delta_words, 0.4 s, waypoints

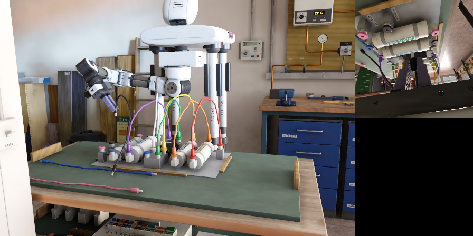R -282 215 1406, 56 80 -22, 34 2 94, 13. Base. Camera 429, 0 18 98, 100 2 0

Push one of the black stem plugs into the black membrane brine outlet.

R right 93 down 53 away 17 ccw 9 tipright 1 close 13
